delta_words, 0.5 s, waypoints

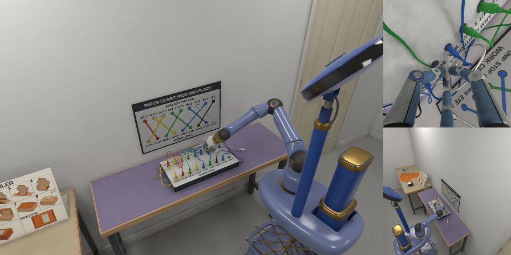R 39 1069 1306, -41 76 50, -48 -64 60, 9, tips 0 -13 146, 11 6 146, -10 5 146. Base. Camera 1157, -3 57 82, 100 6 0

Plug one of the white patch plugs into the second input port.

R right 3 up 12 tipnear 6 cw 5 tipright 7 close 9t500505498i493496497m507496497 B500500500
